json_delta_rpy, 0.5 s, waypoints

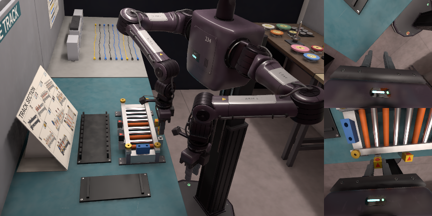R 321 48 114, 0 0 -100, -30 -95 0, 21. L 355 349 137, 0 0 -100, -94 -34 0, 33. Base. Camera 862 966 898, -43 -73 -53, -89 46 8

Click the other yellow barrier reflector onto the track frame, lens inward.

{"right": {"position": {"x": -1.5, "y": 0.1, "z": -8.3}, "grip": 0.00}, "left": {"rotation": {"roll": 0.1, "pitch": 0.0, "yaw": 0.0}}}
